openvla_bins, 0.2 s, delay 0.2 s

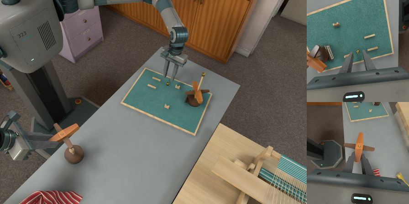R -375 144 836, 38 18 91, 66 63 -40, 25. L 84 -136 1232, -13 66 74, -84 -48 27, 36. Base. Camera 998, 6 -57 -82

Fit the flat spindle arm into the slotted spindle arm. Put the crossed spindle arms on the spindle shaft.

127 138 141 128 128 128 30 128 128 128 128 128 128 72 128 128 128
